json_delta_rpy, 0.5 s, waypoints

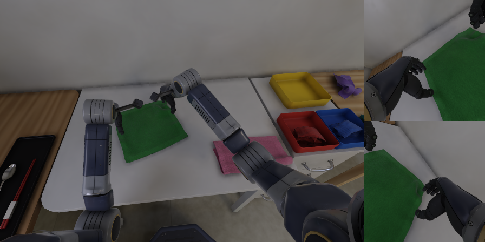R 624 0 830, 3 1 -100, 91 42 3, 60, tips 15 10 124, 21 84 125, 4 84 125, -13 85 122, -28 87 109. L 543 198 829, 2 1 -100, -96 -29 -2, 60, tips 15 -9 125, 21 -84 125, 4 -84 125, -12 -85 122, -28 -87 109. Base. Head -6 52. Camera 109 -7 1370, 62 -6 -78, -10 -100 0

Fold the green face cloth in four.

{"right": {"position": {"x": -3.9, "y": -1.1, "z": -51.7}, "rotation": {"roll": 0.0, "pitch": 0.2, "yaw": -0.9}, "grip": 0.63, "thumb": {"thumb_x": -0.1, "thumb_y": 0.0, "thumb_z": 0.0}, "index": {"index_x": 0.1, "index_y": 0.3, "index_z": -0.4}, "middle": {"middle_x": 0.0, "middle_y": 0.3, "middle_z": -0.5}, "ring": {"ring_x": 0.1, "ring_y": -0.3, "ring_z": -0.6}, "little": {"little_x": 0.1, "little_y": 0.4, "little_z": -0.2}}, "left": {"position": {"x": -0.5, "y": -0.2, "z": -51.1}, "rotation": {"roll": 0.0, "pitch": 0.2, "yaw": 0.8}, "thumb": {"thumb_x": 0.1, "thumb_y": -0.1, "thumb_z": 0.0}, "index": {"index_x": 0.0, "index_y": 0.1, "index_z": 0.0}, "middle": {"middle_x": 0.4, "middle_y": -0.4, "middle_z": -0.1}, "ring": {"ring_x": -0.8, "ring_y": -0.1, "ring_z": -0.3}, "little": {"little_x": 0.1, "little_y": -0.2, "little_z": 0.0}}, "base": {"forward": 0.0, "left": -0.2, "turn_left": 0.0}}
